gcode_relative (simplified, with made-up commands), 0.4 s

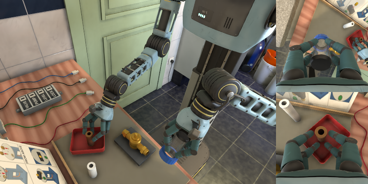R 600 -107 62, 66 15 -73, 22 -97 1, 36, tips 19 -28 131, 19 24 131, -19 14 131, -19 -14 131. L 480 181 221, 42 -6 -91, 36 -91 23, 15, tips 19 15 131, 19 -17 130, -19 -19 131, -19 17 131. Base. Camera 763 298 688, -51 -52 -68, -75 66 7

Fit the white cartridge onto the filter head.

T1 G91 G1 X-2.1 Y9.6 Z49.1 A0.3 B-0.6 C1.0 S46.2
T1 M100 (thumb) 0.0 2.8 0.2
T1 M100 (index) 0.0 0.2 0.5
T1 M100 (middle) 0.0 5.0 -0.1
T1 M100 (ring) 0.0 -5.0 -0.1
T2 G91 G1 X0.0 Y0.0 Z0.0 A0.0 B0.0 C0.0 S0.2
